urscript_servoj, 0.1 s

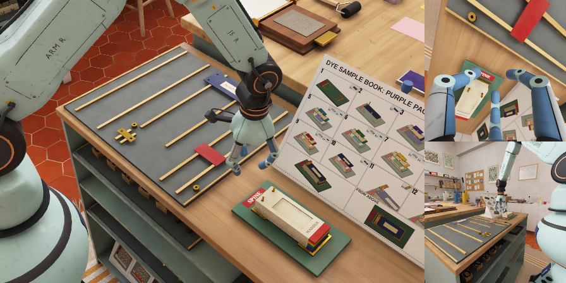R joints 23 35 107 5 32 -27, 438 -191 91, 1 0 -100, 100 1 1, 50, tips 0 -37 147, 26 15 146, -26 15 146. Torso joints 303. Base. Camera -174 -639 880, 53 48 -70, 70 -72 3
servoj([0.4004, 0.6084, 1.8684, 0.0819, 0.5610, -0.4765])
rq_move(166)
set_thumb([0.000, -0.037, 0.147])
set_index([0.026, 0.015, 0.146])
set_middle([-0.026, 0.015, 0.146])
set_torso([0.303])
set_base([0.000, 0.000, 0.0000])

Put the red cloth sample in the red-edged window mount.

servoj([0.3014, 0.5946, 1.9147, 0.0705, 0.5271, -0.3694])
rq_move(176)
set_thumb([0.000, -0.032, 0.146])
set_index([0.024, 0.014, 0.146])
set_middle([-0.024, 0.014, 0.146])
